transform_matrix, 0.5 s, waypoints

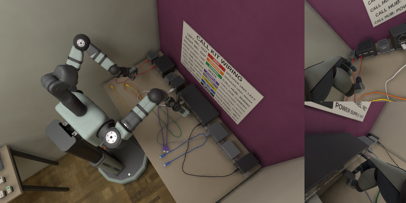R 551 -332 51, 39 0 -92, -6 -100 -3, 8, tips 12 25 104, 13 53 105, 6 38 52, -8 37 46. L 482 82 204, 7 -19 -98, -94 -34 0, 10, tips 14 -23 91, 15 -55 92, 6 -37 62, -9 -34 55. Base. Camera 67 -592 1411, 26 34 -91, 66 -74 -9
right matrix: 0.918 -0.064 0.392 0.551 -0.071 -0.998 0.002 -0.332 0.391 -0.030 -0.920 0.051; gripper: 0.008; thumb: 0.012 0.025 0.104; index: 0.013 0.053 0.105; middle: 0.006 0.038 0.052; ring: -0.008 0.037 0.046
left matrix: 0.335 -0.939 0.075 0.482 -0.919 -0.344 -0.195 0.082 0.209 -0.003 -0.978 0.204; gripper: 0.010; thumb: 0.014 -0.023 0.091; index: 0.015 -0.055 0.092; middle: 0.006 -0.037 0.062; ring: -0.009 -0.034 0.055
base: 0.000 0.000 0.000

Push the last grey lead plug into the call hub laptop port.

right matrix: 0.916 -0.063 0.397 0.557 -0.070 -0.998 0.003 -0.331 0.396 -0.031 -0.918 0.052; gripper: 0.000; thumb: 0.017 0.050 0.094; index: 0.018 0.027 0.093
left matrix: 0.336 -0.939 0.075 0.483 -0.919 -0.344 -0.194 0.083 0.208 -0.003 -0.978 0.204; middle: 0.006 -0.037 0.061
